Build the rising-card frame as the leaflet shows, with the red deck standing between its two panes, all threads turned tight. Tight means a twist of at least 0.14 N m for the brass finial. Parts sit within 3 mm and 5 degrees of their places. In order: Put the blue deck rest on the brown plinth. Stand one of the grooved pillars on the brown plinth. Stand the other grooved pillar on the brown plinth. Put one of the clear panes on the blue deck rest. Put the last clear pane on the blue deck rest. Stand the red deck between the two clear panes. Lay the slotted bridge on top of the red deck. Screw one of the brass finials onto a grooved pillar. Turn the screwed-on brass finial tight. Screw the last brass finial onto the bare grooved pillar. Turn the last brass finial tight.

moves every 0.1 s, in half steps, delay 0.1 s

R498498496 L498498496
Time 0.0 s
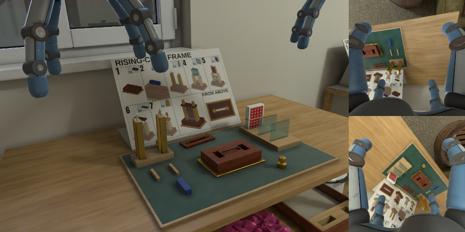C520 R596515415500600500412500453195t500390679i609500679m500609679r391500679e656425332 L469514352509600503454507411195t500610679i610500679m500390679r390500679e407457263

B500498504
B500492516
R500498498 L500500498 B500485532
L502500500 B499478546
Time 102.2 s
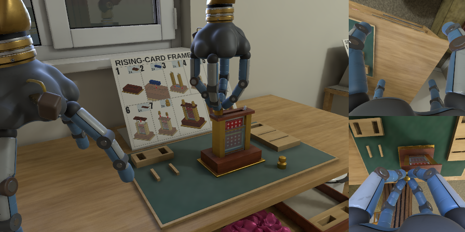C520 R523547400500600500591500458013t500484678i516500679m500517679r483500679e613423395 L451554335508600506496507400195t500610679i610500679m500390679r390500679e426498229

R502500498500594500500
R502500498500596500500
R500498496500596500500e509534491
R500500498502596498500
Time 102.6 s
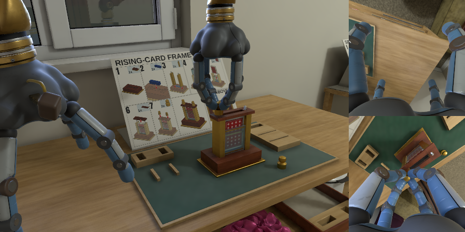C520 R524547400500600500541500409013t500484678i516500679m500517679r484500679e617429393 L451554335508600506496507400195t500610679i610500679m500390679r390500679e426498229

R498500498502596498500
R498500496500596500500e507536489
R500500498500596500500
R500500498500598500500
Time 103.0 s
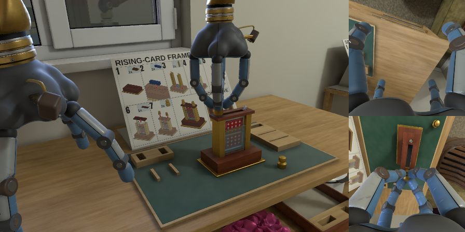C520 R523547400500600500469500405013t500484678i516500679m500517679r484500679e619436391 L451554335508599506496507400195t500610679i610500679m500390679r390500679e426498229

R500500498502600500500e508540485
R500500496502600500500
R500500498500600500500
R500500498500600500500e502544482
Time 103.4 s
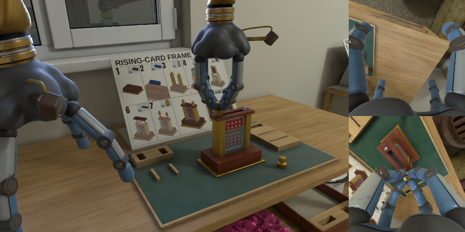C520 R524547400500600500412500453013t500484678i516500679m500517679r484500679e622445387 L451554335508600506496507400195t500610679i610500679m500390679r390500679e426497229

R498500498500600500500
R498498498500600500500
R500500496500598500500e499548476
R500500496502598500500
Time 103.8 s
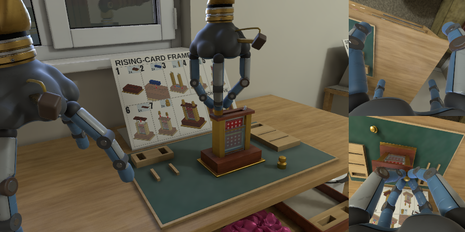C520 R524547400500600500404500527013t500484678i516500679m500517679r484500679e624455382 L451554335508600506496507400195t500610679i610500679m500390679r390500679e426498229

R500500498502600500500
R500500498500602500500e491552471
R498500498500604500500
R498500498500604500500e488554466
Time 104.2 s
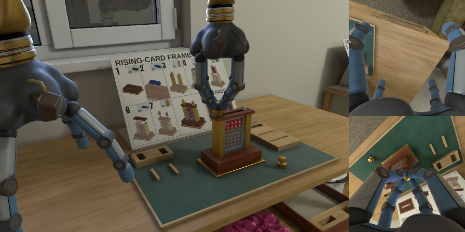C520 R524547400500600500450500587013t500484678i516500679m500517679r484500679e625466375 L451554335508600506496507400195t500610679i610500679m500390679r390500679e426498229

R500498498502604500500
R500498498502606498500e482554460
R498500496500606500500i486503492r514499493
R498500498500604500500e475552459
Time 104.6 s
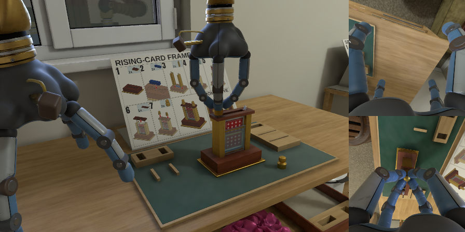C520 R524547400500600500528500596013t500484678i516500679m500517679r484500679e623479367 L451554335508600506496507400195t500610679i610500679m500390679r390500679e426498229

R500498498502604498500
R500498498502604498500e469548456
R498500496502604500500
R500500498502574500500e475530471
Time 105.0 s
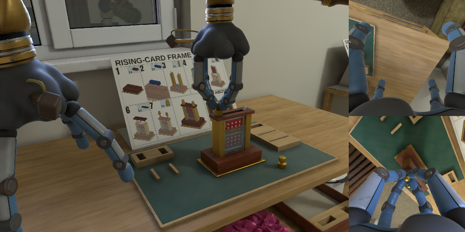C520 R524547400500600499589500546013t500484678i516500679m500517679r484500679e617490356 L451554335508600506496507400195t500610679i610500679m500390679r390500679e426498229

hold
R500498500502504498500
R500498498
R500500498t500507496i487502493m499488494r513499493
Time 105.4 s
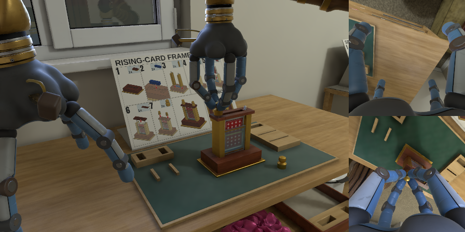C520 R523547400501600500597499525013t500484678i516500679m500517679r484500679e615494352 L451554335508599506496507400195t500610679i610500679m500390679r390500679e426498229

R500500498500498500500t500503498i494501497m499495497r506499497
R500500498500494500500t500499500i501500500m500501500r499500500
R500500498500464500500t500499500
R500500498500426502500t500498500i502500500m500501500r499500500e520466537
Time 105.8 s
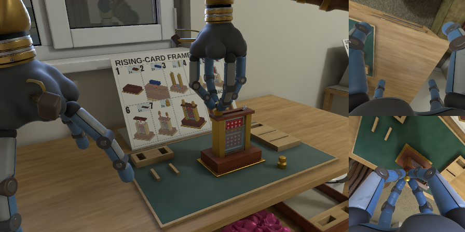C520 R523547400501600500595499530016t500483679i517501679m500518679r482500679e615494353 L451554335508599506496507400195t500610679i610500679m500390679r390500679e426498229

R502500498500404502500t500498500i502500500m501502500r498500500
R502500498500398500500t500497500i503500500m501503500r497500500e525448549
R500500498498398500500t500498500
R500498498498398500500e515444548
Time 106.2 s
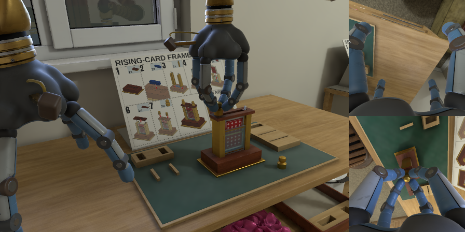C520 R523547400501600501552499586021t500480679i520501679m500521679r480500679e620486361 L451554335508600506496507400195t500610679i610500679m500390679r390500679e426498229

R500498498498400502500
R502498498498400502500i501499500e511444544
R502500498500400500500
R500498498500398500500e504444539
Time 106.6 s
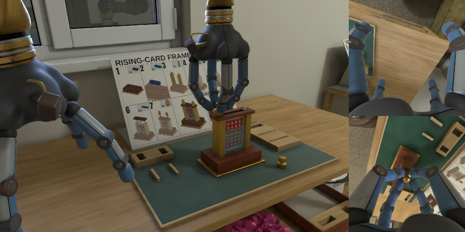C520 R523548400501600500477500597023t500479679i521500679m501521679r479500679e624474371 L451554335508600506496507400195t500610679i610500679m500390679r390500679e426498229

R500498498498398502500
R502498500498400500500e498446534
R500500498500400500500
R500500498500400500500t500499501
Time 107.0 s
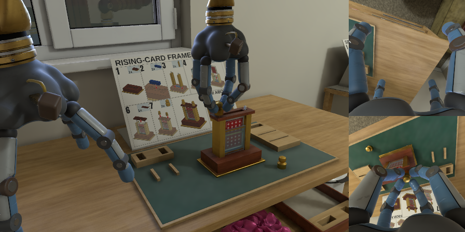C520 R524548400501600501415500553023t500479679i522500679m501522679r479500679e624462378 L451554335508600506496507400195t500610679i610500679m500390679r390500679e426498229

R500500498498400500500e491450529
R500498498498400500500t500499500r500500499
R500498498500398500500
R502498498500398502500e487454523
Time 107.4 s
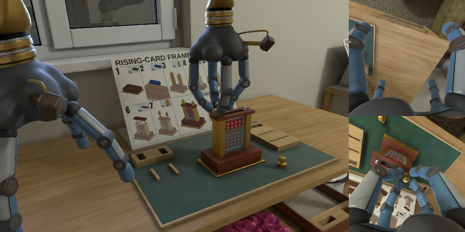C520 R523548400501600500402501479024t500478679i522500679m501522679r479500679e623451385 L451554335508600506496507400195t500610679i610500679m500390679r390500679e426498229

R502498498500400500500
R500498498500404500500
R500500496498404500500
R500498498500404500500e482462516
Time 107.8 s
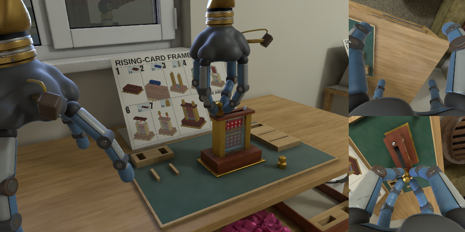C520 R523549400500600500444500417024t500478679i522500679m501522679r479500679e621441389 L451554335508600506496507400195t500610679i610500679m500390679r390500679e426498229

R500498498500404500500
R500500498500404500500
R500500498500404500500e483470512
R500498498500404500500
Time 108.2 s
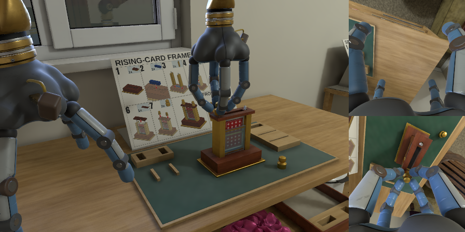C520 R523549399500600500514500401024t500478679i522500679m501522679r479500679e617434392 L451554335508600506496507400195t500610679i610500679m500390679r390500679e426497229

R500498498500420500500
R502498498500458500500e489486505
hold
hold
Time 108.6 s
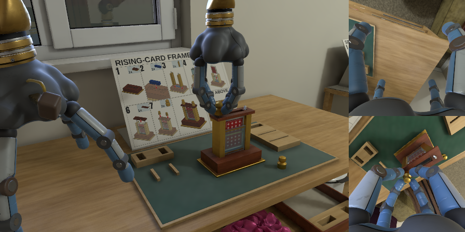C520 R523549400500600500558500418024t500478679i522500679m501522679r479500679e615428394 L451554335508600506496507400195t500610679i610500679m500390679r390500679e426498229

hold
R500498498500500500500t500504500i495500500m499495500r504500500
Rt500505500m499494500
Rt500505500i494500500m500494500r505500500
Rt500505500i499500499m500498499r505500500
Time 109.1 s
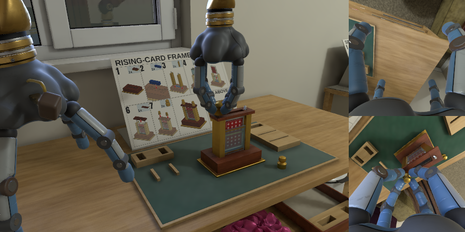C520 R523549400500600500557500418018t500481679i519500679m500519680r481500679e615428394 L451554335508600506496507400195t500610679i610500679m500390679r390500679e426498229

Rt500502499i496500498m500495498r503500499
Rt500505496i491500494m500490494r507500495
R500500498500516500500i491500495
R500500498500554500500i493500496m500491495
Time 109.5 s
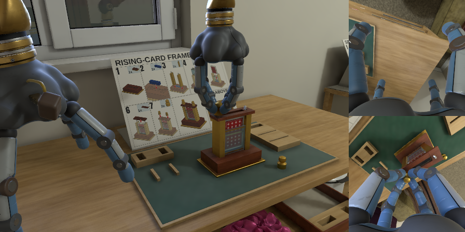C520 R523549400500600500557500418015t500483679i517500679m500517680r483500679e615428394 L451554335508600506496507400195t500610679i610500679m500390679r390500679e426498229

R500500498500586500500t500504498i494501497r505500497e511530491
R500500498500598500500
R500500498500598500500
R500500498500598500500m500493497e512536487
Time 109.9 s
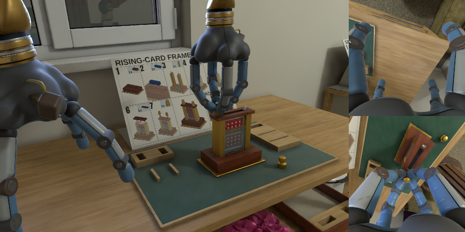C520 R524549400500600500505500400013t500483678i516499678m500516678r484500678e618433392 L451554335508599506496507400195t500610679i610500679m500390679r390500679e426498229

R500500498500598500500
R500500498502598500500
R500500498502598500500e508544483
R500500498500598500500t500505498i493501497m500492496r506500497
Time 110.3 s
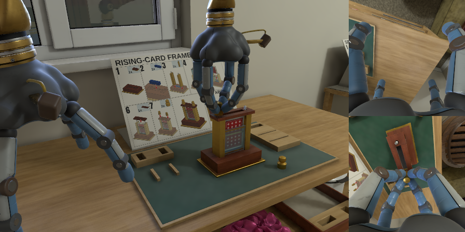C520 R524549400500600500435500424013t500483678i516499678m500516679r484500678e621442389 L451554335508600506496507400195t500610679i610500679m500390679r390500679e426498229

R500500498500598500500e504542482
R498500496500598500500t500506497i491501496m499491495r507500496
R498500496500600500500
R500500498500602498500t500507496i490501495m500489494r509499495e499548476
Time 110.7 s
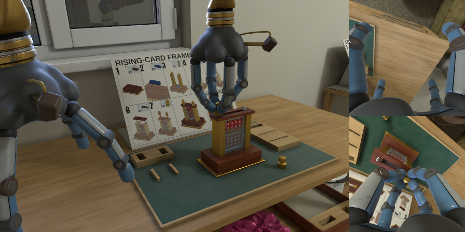C520 R523549400500600500401499488013t500483678i516499678m500516679r484500678e624451384 L451554335508600506496507400195t500610679i610500679m500390679r390500679e426498229

R500500498500604498500i489501494m500488494r511499495
R500500498500604500500e497550473
R500500498502602500500
R500500496500602500500t500508496i488501494m500488493r511500494
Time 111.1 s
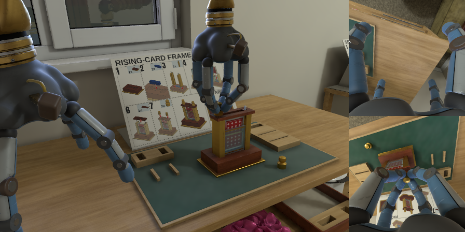C520 R523549400500600499422500563012t500484678i516499678m500515679r484500678e625462378 L451555335508600506496507400195t500610679i610500679m500390679r390500679e426498229

R498500496500602500500e490554465
R500500498500602498500
R500500498500604498500e482552462
R500500496500608500500
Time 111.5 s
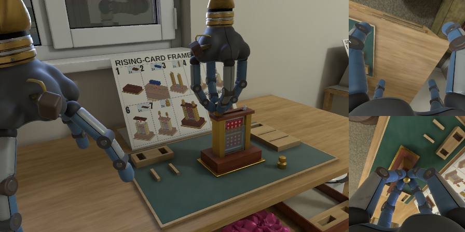C520 R524549400500600499489501599012t500484678i516499678m500515678r484500678e624474370 L451554335508600506496507400195t500610679i610500679m500390679r390500679e426498229

R500500496502608500500e479556457
R498500498502608498500
R498500498500608498500e467552456
R498500496500608500500
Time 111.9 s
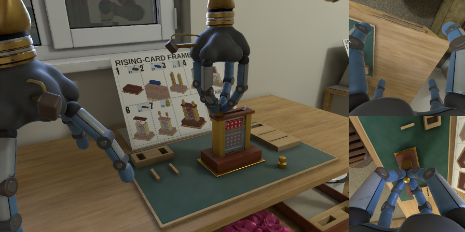C520 R524549400500600500566500575012t500484678i516499678m500515678r484500678e620487360 L451554335508600506496507400195t500610679i610500679m500390679r390500679e426498229

R500500498502608500500e465546452
R500500498502602498500
R500500498500566498500
R498500496500524500500
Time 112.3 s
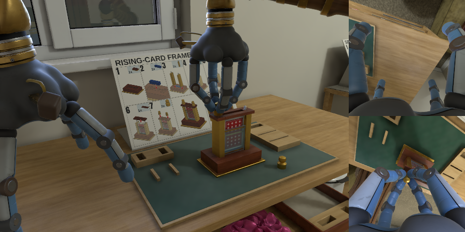C520 R524549400500600500600500504012t500484678i516499678m500515678r484500678e613498348 L451554335508600506496507400195t500610679i610500679m500390679r390500679e426498229

hold
hold
R500500500500494500500t500507496i491502495m499491495r509499495e503492510
R500500500500486500500t500503498i496501498m500497498r503500498e506488515
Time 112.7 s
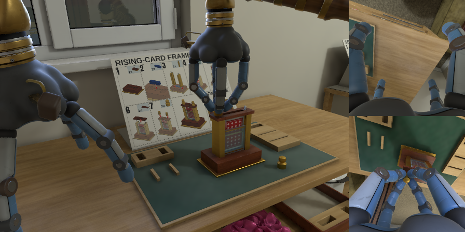C520 R524549399500600500600500493012t500484678i516499678m500515678r484500678e611499347 L451554335508599506496507400195t500610679i610500679m500390679r390500679e426498229

R500500498500450500500t500499500i501500500m501500500r499500500
R500500498500412500500m501501500r499500500e527462545
R500500498500394502500t500498500i502499500m501502500r499500500
R502500498500390502500t500497500i503499500m501502500r498500500e530446554
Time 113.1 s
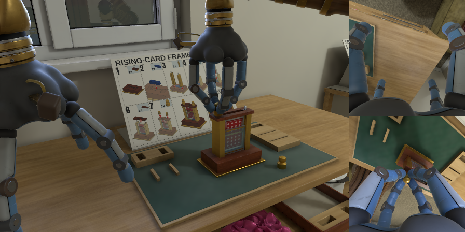C520 R523549400501600500596499529014t500482678i517500678m499516679r483499678e615494352 L451555335508599506496507400195t500610679i610500679m500390679r390500679e426498229

R500500498500390502500t500497500i503499500m501503500r497501500
R502498498498392500500t500498500i503499500e522442555
R502498498498392500500r498501500
R500496498498392502500i501500500r500500499e512440550
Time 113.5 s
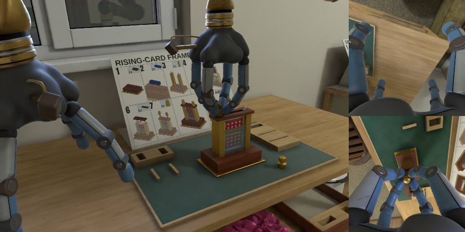C520 R523549399500600500544499590021t500479678i520499678m500519678r480500678e621483363 L451555335508600506496507400195t500610679i610500679m500390679r390500679e426498229

R500496498498394502500r501500500
R502498498500394500500m500501500r500500501e505440545
R500498498500396500500
R500496498498398500500
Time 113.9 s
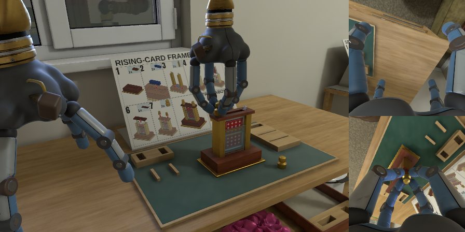C520 R523549400500600500464500593021t500479678i521499678m500520679r480500678e624470373 L451554335508600506496507400195t500610679i610500679m500390679r390500679e426498229

R500498498498398500500m500501500e496446534
R502498498500398502500
R502498498500398502500i501501500e492448531
R500498498500398500500r499500500
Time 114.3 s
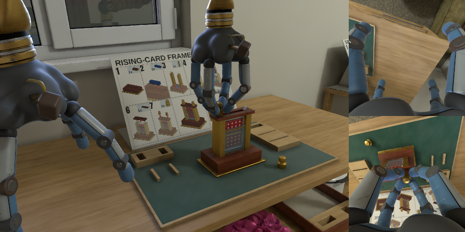C520 R523549400500600500408500540023t500479678i521499678m500521679r479500679e624458380 L451554335508600506496507400195t500610679i610500679m500390679r390500679e426498229

R500496498500398500500
R500498498498400500500e485456522
R500498498500400500500
R500498498500402500500e479456522
